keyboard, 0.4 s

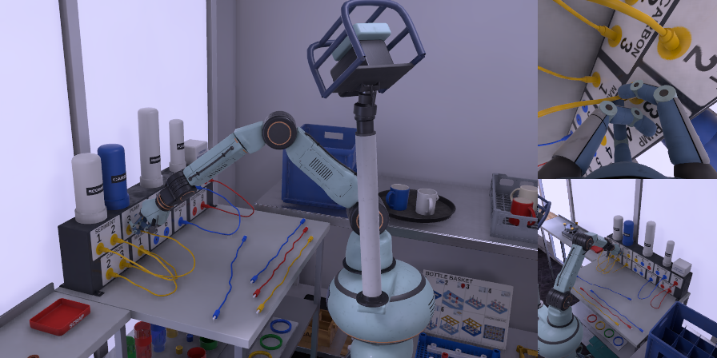R -418 746 1621, -65 71 26, -66 -70 26, 22, tips 0 28 101, 9 -11 135, -10 -10 135. Base. Camera 889, 1 33 94, 100 -2 0

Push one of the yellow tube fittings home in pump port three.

> a8 r1 w4 x11 index 1 -1 0 middle -3 -2 0
